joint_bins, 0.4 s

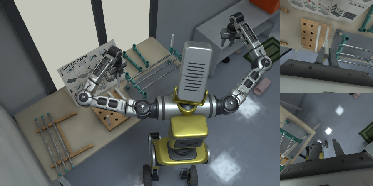R joints 108 49 -87 74 97 -110 30, 501 -329 329, 0 0 -100, -5 -100 0, 40. L joints 103 80 -81 118 103 -109 75, 336 351 277, -1 0 -100, 57 -82 -1, 15. Torso joints 338. Base. Camera -605 269 1573, 53 -3 -85, -5 -100 0

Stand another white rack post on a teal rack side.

128 128 128 128 128 128 128 92 144 68 121 75 131 121 138 0 128 128 128 128
